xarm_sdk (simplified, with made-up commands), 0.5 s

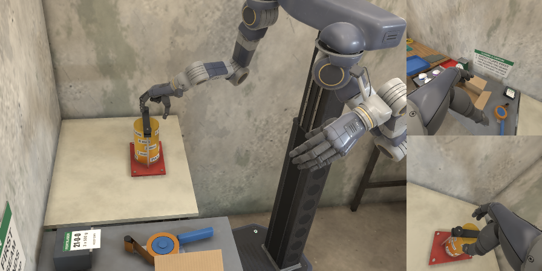R 458 -234 287, 17 -10 -98, 79 -59 19, 70, tips 15 4 124, 24 89 126, 7 89 125, -10 40 66, -21 39 59. L 277 393 552, 49 -50 -71, -78 -62 -11, 96, tips 15 12 123, 21 -106 124, 4 -106 125, -13 -107 122, -28 -104 102. Base. Camera 828 1007 1132, -34 -73 -59, -92 38 7
right.set_servo_cartesian([458.3, -233.5, 287.3, 168.9, -1.4, 53.5])
right.set_gripper_position(617)
right.move_thumb(15.0, 4.4, 124.2)
right.move_index(23.8, 89.3, 125.7)
right.move_middle(6.5, 88.9, 125.2)
right.move_ring(-9.8, 39.9, 65.9)
right.move_little(-21.1, 39.3, 59.5)
left.set_servo_cartesian([277.3, 393.2, 552.0, -171.2, -43.9, -57.8])
left.set_gripper_position(850)
left.move_thumb(15.1, 12.0, 123.1)
left.move_index(21.1, -105.7, 124.2)
left.move_middle(4.0, -106.2, 125.3)
left.move_ring(-12.5, -106.9, 121.5)
left.move_little(-28.1, -104.4, 102.2)
base.move(0.0, 0.0, 0.0)

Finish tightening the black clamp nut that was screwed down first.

right.set_servo_cartesian([414.7, -225.0, 320.3, 162.5, -0.3, 65.2])
right.set_gripper_position(619)
right.move_thumb(15.0, 4.5, 124.2)
right.move_index(23.7, 90.1, 125.7)
right.move_middle(6.5, 89.7, 125.1)
right.move_ring(-9.9, 40.0, 65.0)
right.move_little(-20.8, 39.3, 59.6)
left.set_servo_cartesian([277.1, 392.0, 552.5, -171.1, -43.9, -57.8])
left.move_thumb(15.0, 11.9, 123.1)
